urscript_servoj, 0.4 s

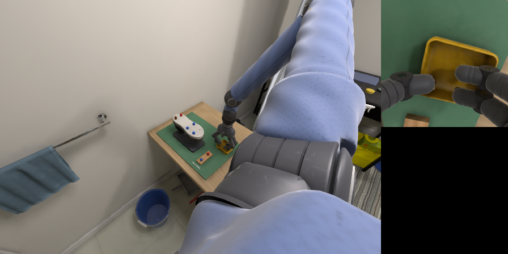R joints -26 110 -32 114 -30 -3 -73, 373 -712 40, 0 0 -100, -100 -7 0, 22, tips 0 -23 158, 15 21 160, -15 21 160. Torso joints 829. Base. Head -50 44. Camera 106 -73 849, 46 -54 -70, -76 -65 0
servoj([-0.4459, 1.9138, -0.5594, 1.9908, -0.5151, -0.0600, -1.2808])
rq_move(218)
set_thumb([0.000, -0.023, 0.158])
set_index([0.015, 0.021, 0.160])
set_middle([-0.015, 0.021, 0.160])
set_torso([0.829])
set_base([0.000, 0.000, 0.0000])
set_head([-0.8682, 0.7671])

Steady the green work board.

servoj([-0.4383, 1.9223, -0.5669, 1.9954, -0.5126, -0.0557, -1.2773])
set_thumb([0.000, -0.024, 0.159])
set_middle([-0.015, 0.020, 0.159])
set_base([0.000, 0.000, 0.0003])
